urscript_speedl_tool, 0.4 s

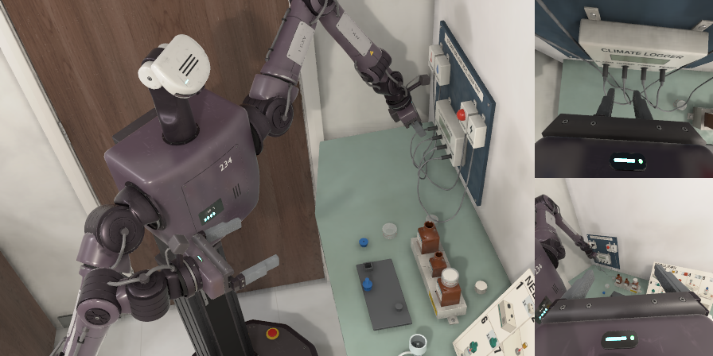R -148 849 707, 81 16 57, 58 -3 -81, 110. L 278 1223 1397, 45 89 5, 11 0 -99, 33. Base. Camera 1407, -10 70 71, 99 14 0

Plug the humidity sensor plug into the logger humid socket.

speedl(in_tool([0.000, 0.000, -0.001, 0.00, 0.00, 0.00]), a=5) # right
rq_move(0) # right
speedl(in_tool([-0.104, -0.001, -0.099, 0.01, -0.04, 0.00]), a=5) # left
rq_move(179) # left
set_base([0.000, 0.000, 0.000])
